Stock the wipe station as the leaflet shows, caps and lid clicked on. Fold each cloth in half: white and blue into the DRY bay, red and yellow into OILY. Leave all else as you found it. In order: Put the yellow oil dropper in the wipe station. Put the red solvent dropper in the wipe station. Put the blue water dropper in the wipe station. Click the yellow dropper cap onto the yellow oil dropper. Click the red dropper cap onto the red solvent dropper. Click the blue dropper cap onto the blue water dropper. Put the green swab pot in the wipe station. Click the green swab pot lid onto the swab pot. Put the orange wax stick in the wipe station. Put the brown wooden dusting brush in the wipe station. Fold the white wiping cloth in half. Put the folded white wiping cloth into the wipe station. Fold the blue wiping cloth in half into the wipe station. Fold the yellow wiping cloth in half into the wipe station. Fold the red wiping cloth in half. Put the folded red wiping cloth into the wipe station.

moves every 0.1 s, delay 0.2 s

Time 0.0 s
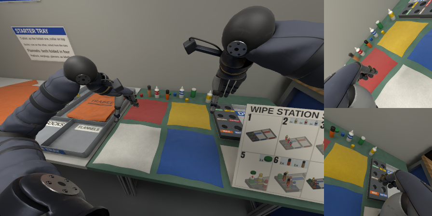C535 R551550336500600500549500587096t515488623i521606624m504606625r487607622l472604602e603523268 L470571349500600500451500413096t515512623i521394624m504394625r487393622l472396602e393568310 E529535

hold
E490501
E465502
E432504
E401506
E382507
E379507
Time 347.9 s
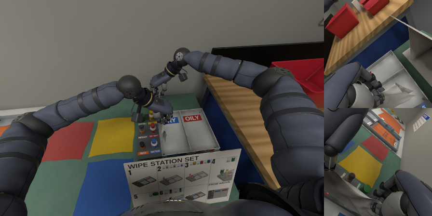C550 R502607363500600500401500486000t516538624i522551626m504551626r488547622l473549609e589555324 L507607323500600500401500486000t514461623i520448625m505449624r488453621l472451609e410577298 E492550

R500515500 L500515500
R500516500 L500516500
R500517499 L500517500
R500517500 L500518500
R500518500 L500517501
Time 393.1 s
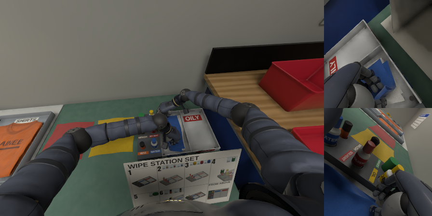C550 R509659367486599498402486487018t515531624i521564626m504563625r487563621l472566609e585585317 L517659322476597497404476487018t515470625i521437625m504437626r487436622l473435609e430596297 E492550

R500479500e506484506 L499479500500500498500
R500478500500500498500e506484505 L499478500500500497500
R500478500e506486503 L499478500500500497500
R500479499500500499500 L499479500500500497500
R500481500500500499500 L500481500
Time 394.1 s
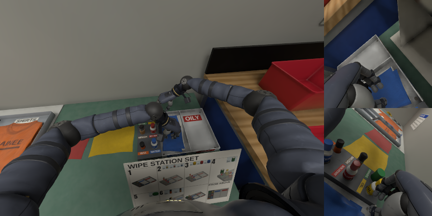C550 R509638367491600499401491487018t515531624i521564626m504563625r487563621l472566609e591573320 L516638322485599499402485487018t515470625i521437625m504437626r487436622l473435609e424589299 E492550

R500496500
hold
hold
R499495500500500499500t500491501i500508500m500509500r500509500l500508500 L498496500500500498500t500508500i500492500m500492500r500492500l500492500
R498491501500500498500t500483501i500517500m500516500r500517500l500512500 L497491499500500496500t500516500i500483500m500484500r500483500l500485501
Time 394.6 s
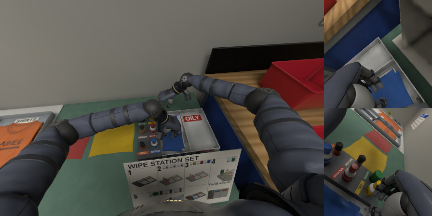C550 R509635367492600499401492487018t515531624i521564626m504563625r487563621l472566609e591572320 L516635322486599499402486487018t515470625i521437625m504437626r487436622l473435609e423588299 E492550

R496487501501500497500t500481500i500518500r500516501l500515500 L495487499500500495500t500518500i500481500l499481500
R496485500501499496500m500512500r500512500l501511500 L494485500501500494500m500487500r500489500l500487500
R496485500500499496500r500506500l501506500 L494485500501500494500r500494500
R497488501500500497500l500504500e496487504 L495487499500500495500
R498490501500500498500l500503500 L496491500500500496500
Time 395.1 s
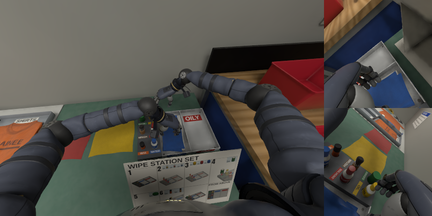C550 R508629367497600500401497486054t515512624i521582626m504580625r487581622l473582609e590567322 L514629322495600500401495487054t515488625i521418626m504420626r487419622l472415609e417588297 E492550

R499492500500500498500 L498493500
L499496500500500499500
hold
hold
hold
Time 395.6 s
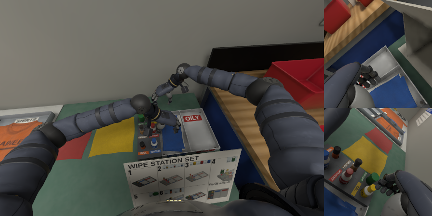C550 R507625367500600500401500487057t515510624i521582626m504582625r487583621l473586609e589563323 L513625322500600500401500487057t515489625i521417625m504417626r487417622l472415609e414587296 E492550

B500500508
B500500521
R498499500 B500500537
B500500550
R496500500 L497500500 B500500560
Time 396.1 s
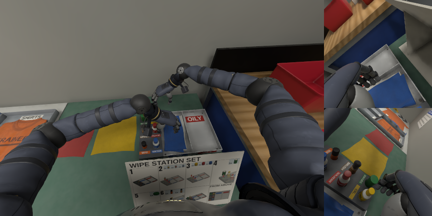C550 R507625367500600500401500487057t515510624i521582626m504582625r487583621l473586609e588563323 L513625322500600500401500487057t515489625i521417625m504417626r487417622l472415609e414587296 E492550

B500500566
B500500570
B500500570
B500500567
B500500560
